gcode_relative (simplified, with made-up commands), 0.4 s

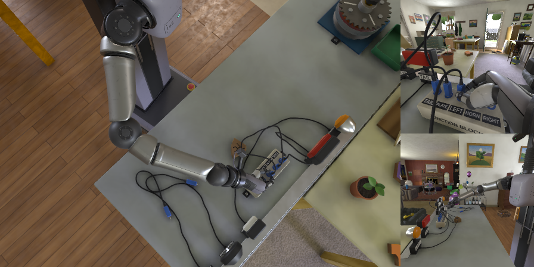R 638 -197 913, 24 73 -64, 96 -26 6, 0, tips 22 33 103, 13 52 105, 6 38 53, -8 36 47. Base. Camera 525 -453 1937, -14 23 -96, 82 57 1

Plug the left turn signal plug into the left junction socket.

G91 G1 X3.4 Y-3.1 Z13.4
